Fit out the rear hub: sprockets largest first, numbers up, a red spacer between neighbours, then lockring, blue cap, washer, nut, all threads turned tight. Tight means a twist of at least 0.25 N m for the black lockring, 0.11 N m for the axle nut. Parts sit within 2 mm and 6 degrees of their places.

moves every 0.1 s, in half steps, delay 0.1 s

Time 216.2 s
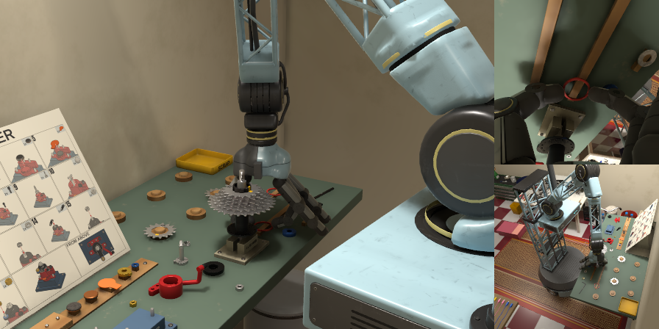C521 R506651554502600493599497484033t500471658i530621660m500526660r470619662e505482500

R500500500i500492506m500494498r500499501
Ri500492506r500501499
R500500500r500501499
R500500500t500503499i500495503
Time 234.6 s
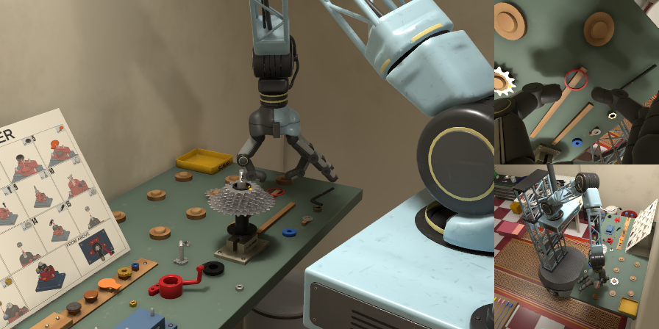C521 R514644597503600500600497504041t500467658i530625657m500531660r470624657e509492517

hold
hold
R500512500
R500522500
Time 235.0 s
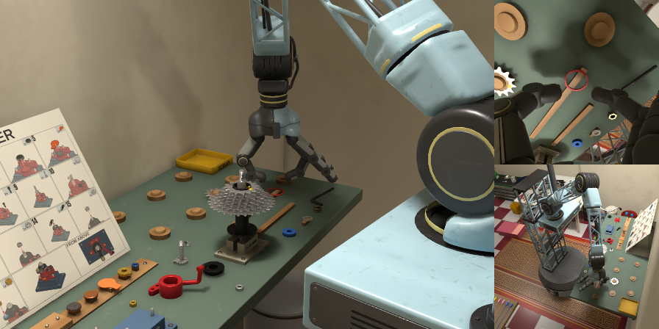C521 R513644597503600500600497504041t500467658i530625657m500531660r470624657e509492517

R499528502
R500526500
R500522500
R500516500
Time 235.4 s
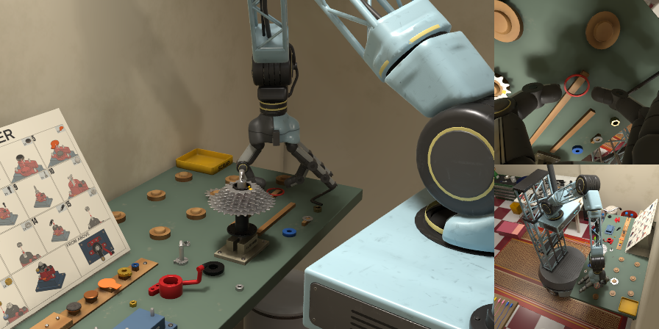C521 R513648598503600500600497504041t500467658i530625657m500531660r470624657e508494519

R500510500
Rt500503500m500498500
R502504501t500506500m500495500
R502504501
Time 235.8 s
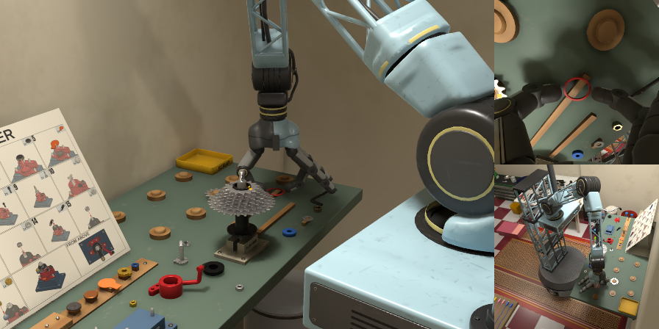C521 R513650598503600500600497504040t500468658i530625657m500531660r470624657e508496520

R500504500m500495500
Rt500499500m500499500
Rt500500499i500499501m500496499r500499501
Rt500501498i500497503m500495498r500494505
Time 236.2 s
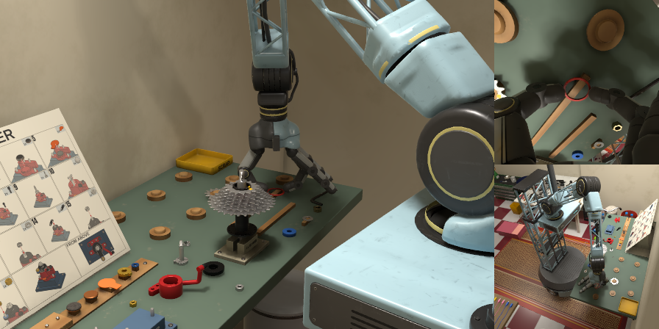C521 R514651598503600500600497504033t500471658i530625657m500527660r470624657e508496520

Rt500502498i500495504m500494498r500493506
Rt500503499i500495504r500493506
R500500500i500495504r500493505
Ri500494505r500496503
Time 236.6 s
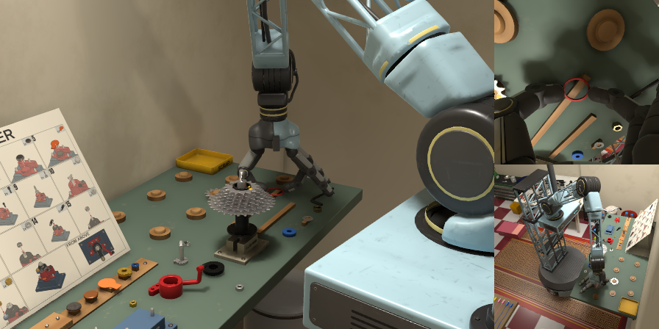C521 R514651598503600500600497504032t500471658i530619662m500526660r470617663e508496520

R500500500i500494504r500497502
R500500500i500497502r500497502
R500498500
R500494500i500498501
